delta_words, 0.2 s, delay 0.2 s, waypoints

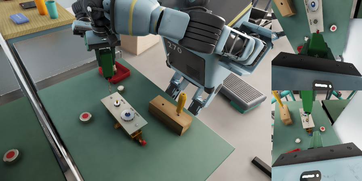R -201 417 707, 23 55 -80, -84 -31 -45, 0. L -105 393 566, 1 100 0, -96 1 -28, 42. Base. Camera 1517, 1 69 72, 100 -2 0

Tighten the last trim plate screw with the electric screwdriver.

R down 1 away 1 cw 1 L down 22 tipaway 0 close 12 B500500500
